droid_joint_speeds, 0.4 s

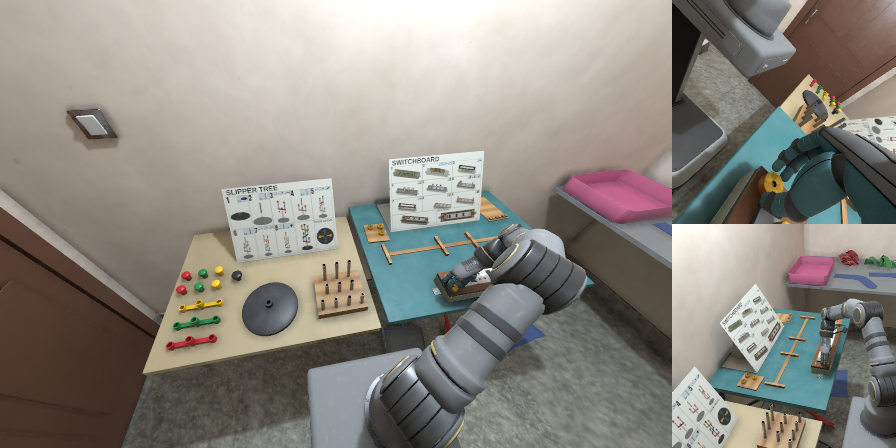R joints 64 44 13 82 13 85 -145, 321 -286 70, -1 0 -100, 4 100 0, 22, tips 13 22 104, 20 57 105, 5 56 106. Torso joints 519. Base. Head -10 44. Camera 21 143 695, 71 -12 -69, -17 -98 0

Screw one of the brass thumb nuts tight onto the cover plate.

[0.06, -0.05, -0.01, 0.10, 0.13, -0.12, 0.12, 0.94, 0.001, -0.006, 0.000, 0.000, -0.013, 0.000, 0.000, 0.000, -0.002, 0.000, 0.000, 0.000, 0.000, 0.00, 0.00]
